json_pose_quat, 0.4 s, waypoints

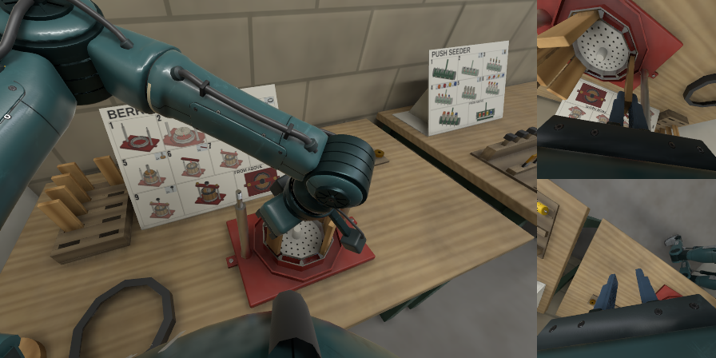R 456 -493 284, 0 0 -100, -95 31 0, 33. L 366 13 152, 34 32 -88, -68 73 0, 9. Base. Head 5 43. Camera 112 7 491, 73 6 -68, 8 -100 0
{"right": {"position": [0.456, -0.493, 0.284], "rotation": [0.000, -0.587, 0.809, 0.003], "gripper": 0.033}, "left": {"position": [0.366, 0.013, 0.152], "rotation": [0.224, -0.356, 0.903, 0.089], "gripper": 0.009}, "base": [0.000, 0.000, 0.000], "head": [0.080, 0.751]}

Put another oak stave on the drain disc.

{"right": {"position": [0.455, -0.493, 0.284]}, "left": {"position": [0.364, 0.011, 0.146], "rotation": [0.222, -0.354, 0.904, 0.086], "gripper": 0.000}}
